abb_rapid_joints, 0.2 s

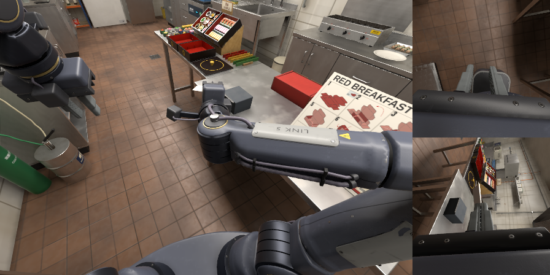R joints -54 -2 -6 122 -99 61 13, 451 -121 282, 97 -16 -19, 18 -10 98, 0. L joints -60 3 -30 76 -25 95 24, 401 178 309, 31 0 -95, 0 -100 0, 28. Torso joints 385. Base. Camera 49 -18 548, 65 -16 -74, -23 -97 0
T_ROB_R: MoveAbsJ [-53.5,-2.5,-5.5,121.7,-98.5,61.1,13.4], vmax, fine, tool0;
T_ROB_R: g_MoveTo 0.1;
T_ROB_L: MoveAbsJ [-60.3,2.8,-29.6,75.8,-24.8,94.9,23.9], vmax, fine, tool0;
T_ROB_L: g_MoveTo 27.8;
Set_torso [385.2];
Set_base [0.0,0.0,0.0];

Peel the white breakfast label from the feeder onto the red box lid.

T_ROB_R: MoveAbsJ [-53.6,-2.6,-5.4,121.7,-98.5,61.3,13.4], vmax, fine, tool0;
T_ROB_R: g_MoveTo 0.0;
T_ROB_L: MoveAbsJ [-60.5,2.6,-29.5,75.9,-24.9,95.0,24.1], vmax, fine, tool0;
Set_base [-12.2,-5.4,0.3];
